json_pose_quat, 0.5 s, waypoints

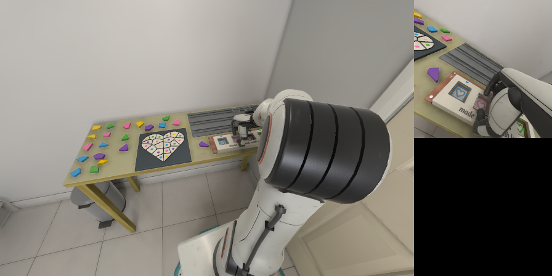R 516 -223 26, 2 9 -100, 99 -14 0, 24, tips 24 35 154, 24 98 156, 9 62 97, -14 58 87, -31 57 79. Base. Camera 18 127 603, 68 -25 -69, -34 -94 0
{"arm": {"position": [0.516, -0.223, 0.026], "rotation": [0.028, -0.756, -0.653, -0.035], "gripper": 0.024, "thumb": [0.024, 0.035, 0.154], "index": [0.024, 0.098, 0.156], "middle": [0.009, 0.062, 0.097], "ring": [-0.014, 0.058, 0.087], "little": [-0.031, 0.057, 0.079]}, "base": [0.000, 0.000, 0.000]}

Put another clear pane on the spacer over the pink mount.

{"arm": {"gripper": 0.029, "thumb": [0.024, 0.032, 0.155], "index": [0.024, 0.101, 0.156], "middle": [0.009, 0.062, 0.100], "ring": [-0.014, 0.058, 0.089], "little": [-0.031, 0.057, 0.080]}}
